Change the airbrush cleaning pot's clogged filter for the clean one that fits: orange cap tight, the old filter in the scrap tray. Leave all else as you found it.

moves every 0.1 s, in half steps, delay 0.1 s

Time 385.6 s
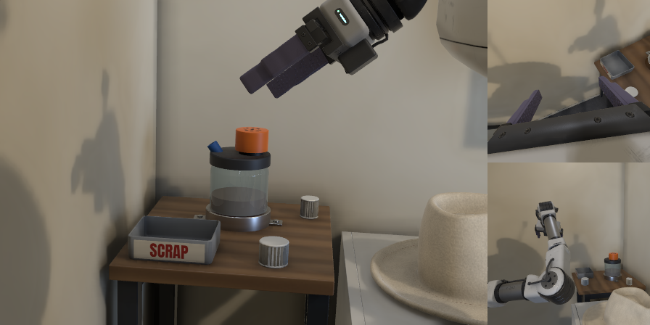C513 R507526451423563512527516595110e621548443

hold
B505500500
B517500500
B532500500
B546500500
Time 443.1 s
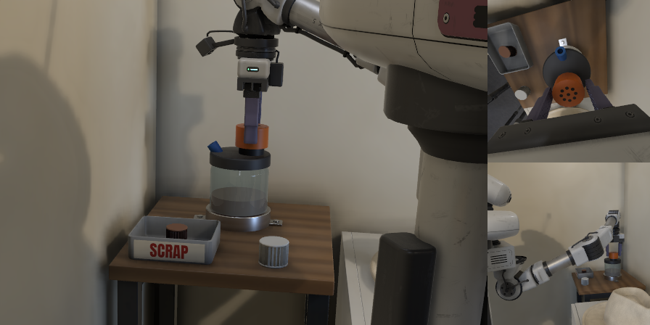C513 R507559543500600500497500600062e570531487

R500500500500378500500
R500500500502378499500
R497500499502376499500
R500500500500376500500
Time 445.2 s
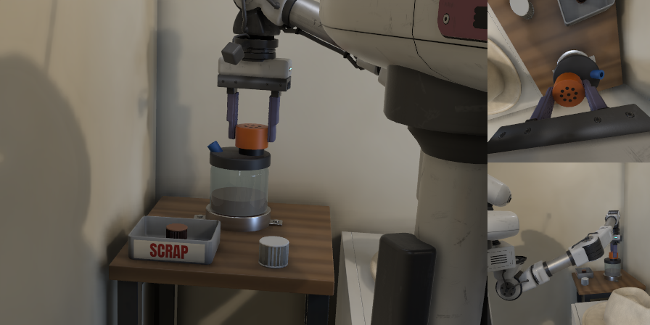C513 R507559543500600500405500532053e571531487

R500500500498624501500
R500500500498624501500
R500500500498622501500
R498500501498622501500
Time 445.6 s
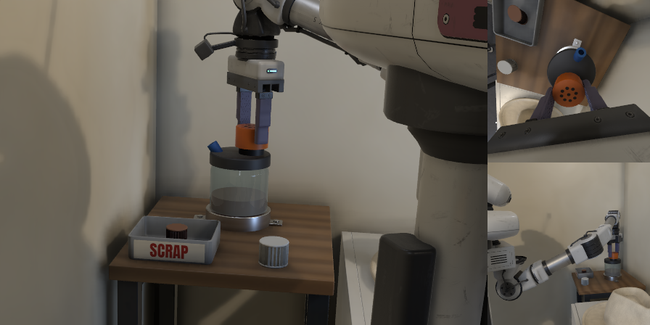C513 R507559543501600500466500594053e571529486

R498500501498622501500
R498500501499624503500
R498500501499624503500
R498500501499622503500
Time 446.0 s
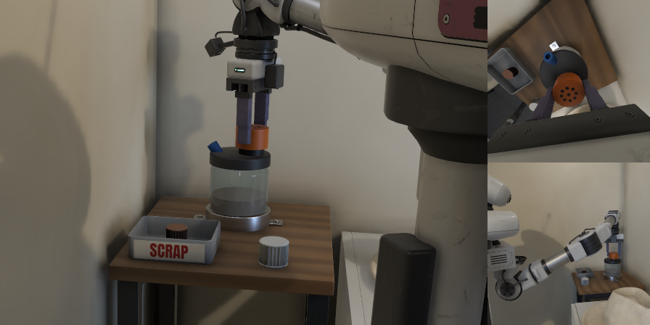C513 R507559543501600500552499585053e571526485

R498500501499622503500
R498500501499624503500
R498500501499624503500
R498500501499622503500e503502501
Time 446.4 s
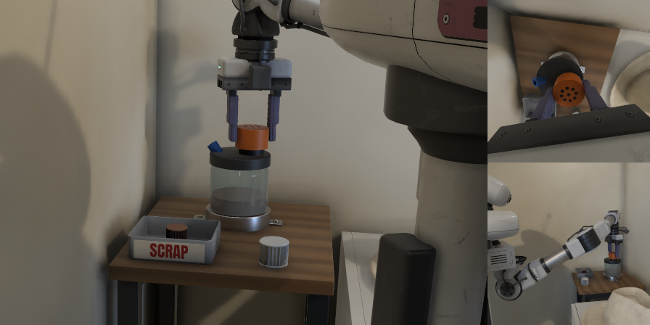C513 R507559543501600500599499512053e570522483

R498500501499622503500
R498500501499622503500e505508502
R498500501499624503500
R500500500501624502500e504496498
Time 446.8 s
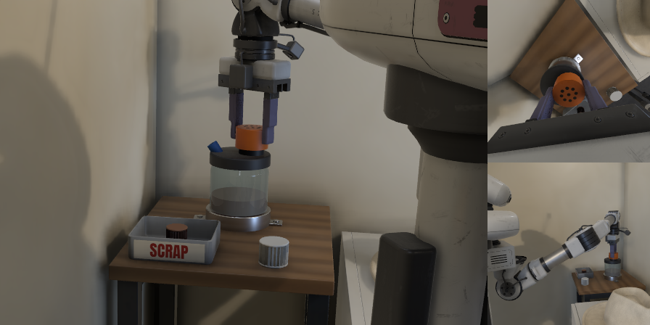C513 R507559543501600500572499430053e570522483

R501500502501614502500
R501500502501572502500
R500500500501528502500
hold
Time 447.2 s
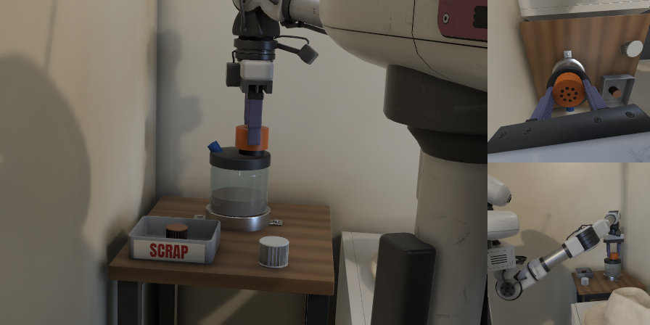C513 R507559543501600500505500400053e570521483

hold
hold
hold
R500500500501500502510
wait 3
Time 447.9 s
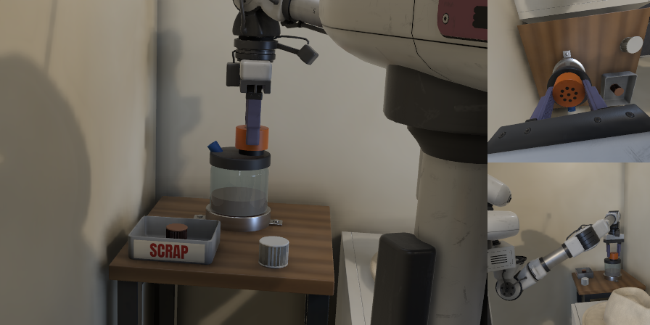C513 R507559543500600500502500400054e570521482

hold
hold
R498500501500474500500
R498498501502426499500
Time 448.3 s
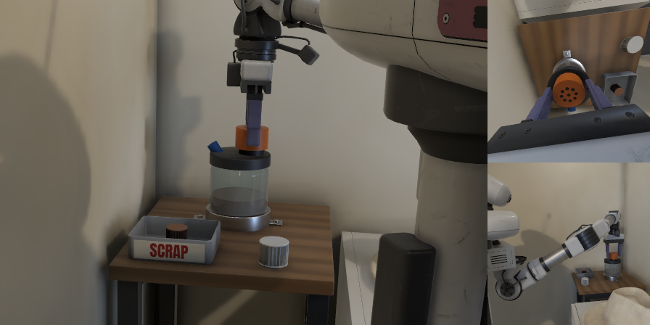C513 R507559543500600500504500400063e571521482

R500500500502390499500
R502500499500378500500
R501500502500378500500
R498500501500378500500
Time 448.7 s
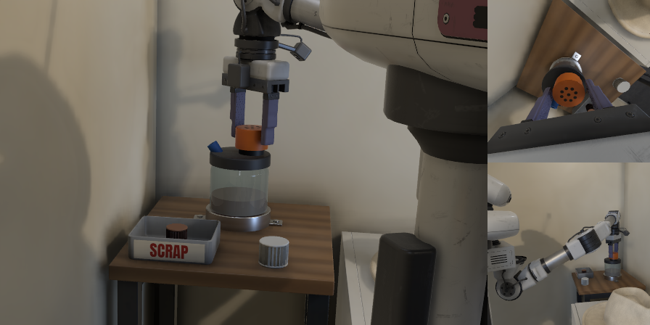C513 R507559543500600500573500432063e571524484

R500502500503378501500
R500500500503378501500
R502500499500376500500
R500500500500376500500
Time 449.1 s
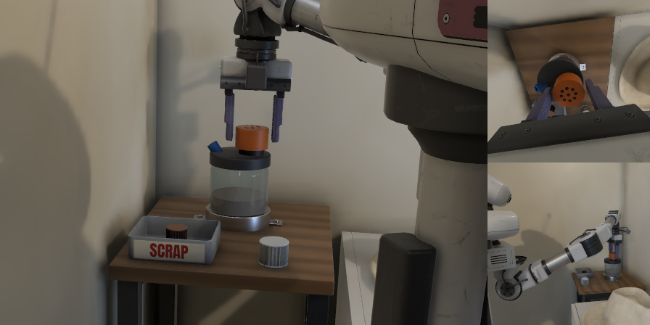C513 R507559543500600500599500514063e571527485

R500500500502378499500
R500500500502378499500
R500500500500378500500
R500500500500378500500
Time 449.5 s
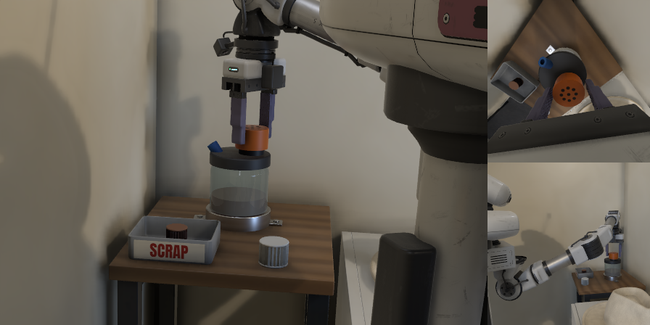C513 R507559543500600500551500586063e571530487

R500500500501376502500
R500500500503376501500
R500500500502404499460
R500500500500452500460
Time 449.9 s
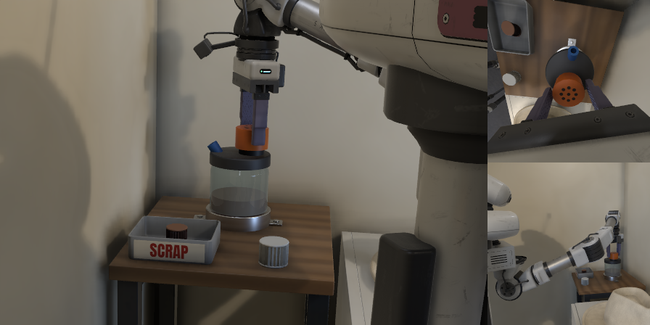C513 R507559543500600500466499594063e571532488

R500500500500488500460
R500500500500500500500
R500500500500500500460
R500500500500500500490
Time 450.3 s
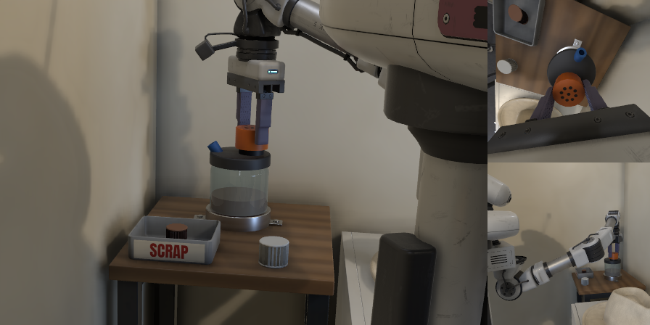C513 R507559543500600500455500589053e571533488

R500500500500528500490
R500500500498574501490
R498500501498608501500
R498500501498622501500
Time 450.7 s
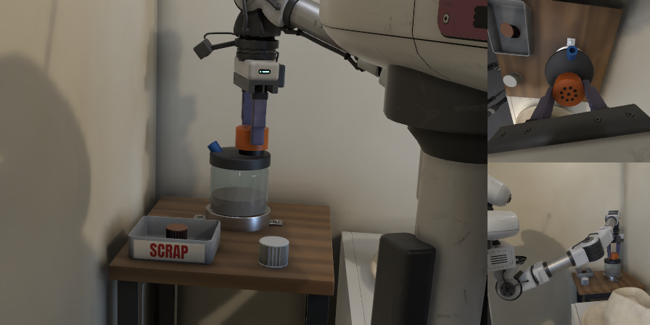C513 R507559543500600500488500599052e571532488

R498500501498624501500
R498500501498622501500
R498500501498622501500
R498500501496624502500
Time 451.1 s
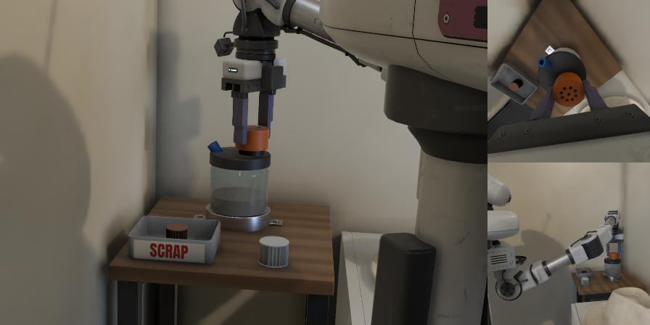C513 R507559543501600501570499572052e571530487

R498502501497624504500
R498502501497622504500
R498502501497622504500
R498502501499624503500
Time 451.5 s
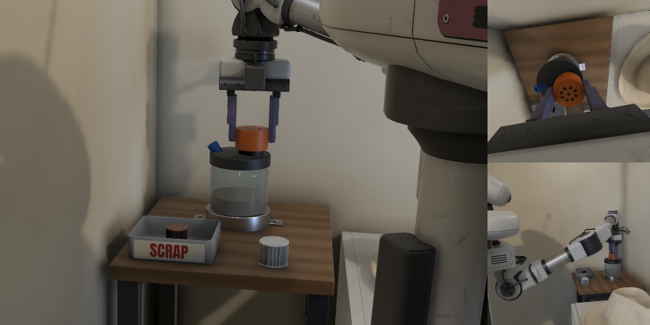C513 R507559543501600500600499490052e571527485

R498502501499624503500
R499502503499622503500
R499502503499622503500
R501502502501624502500
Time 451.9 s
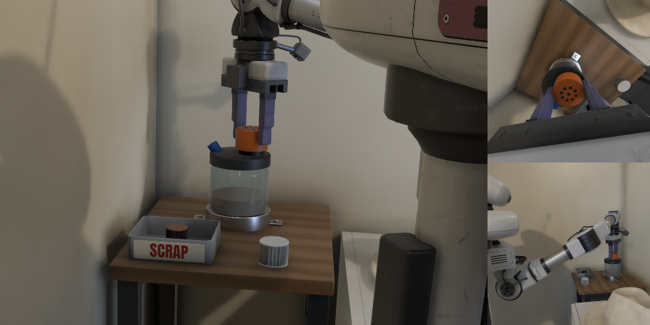C513 R507560543501600500554499416052e570523484

R501502502501624502500
R500502500501622502500
R500502500501596502510
R500500500501548502500
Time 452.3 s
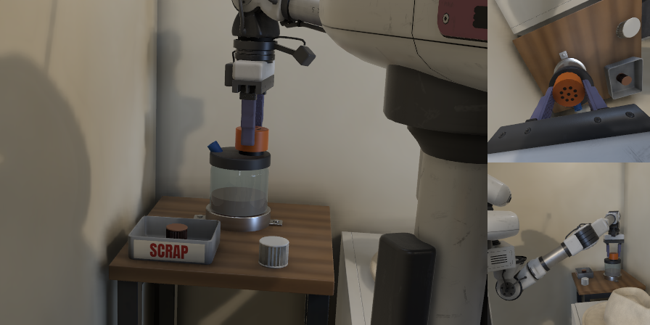C513 R507560543501600499470500405052e570519482

hold
hold
hold
hold
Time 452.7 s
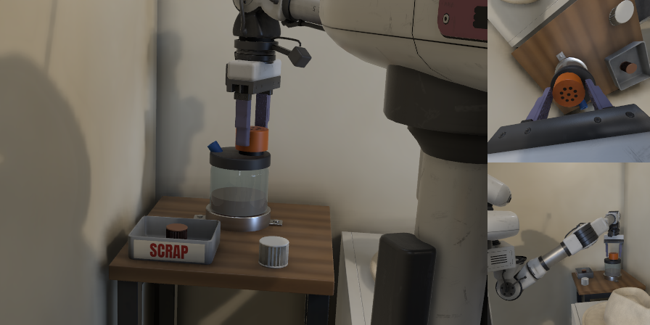C513 R507560543500600500459500409062e570518481

R500500500500474500500
R500500500500428500500
R500500500502392499500
R500502500503380501500
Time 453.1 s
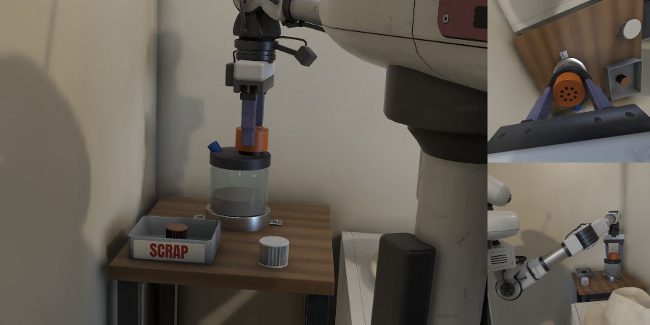C513 R507560543500600500492500400062e570520482

R498502501500378500500
R500500500500378500500
R498500501500378500500
R500500500502378499500
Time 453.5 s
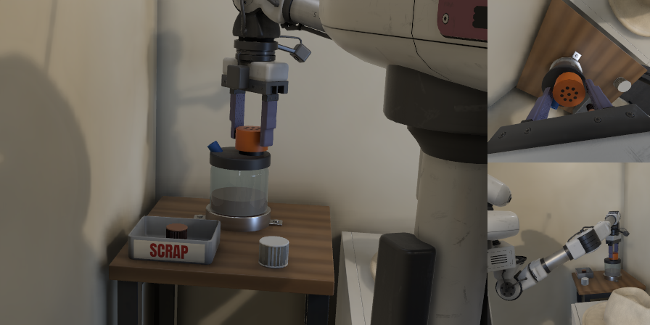C513 R507560543500600500572500431062e571523484

R500500500502378499500
R500500500501378502500
R502500499500380500500
R500500500502380499500
